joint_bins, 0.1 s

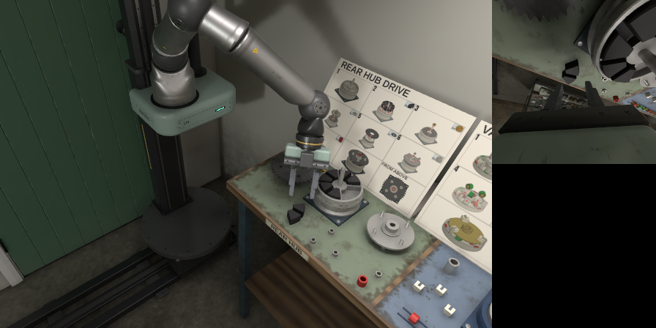R joints 21 49 45 101 -76 57 -65, 623 32 876, 28 -34 -90, 77 64 0, 43. Torso joints 511. Base. Camera 1063 -514 1559, -59 48 -65, 62 78 1

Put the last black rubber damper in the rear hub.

128 130 126 128 125 126 129 100 128 128 128 128
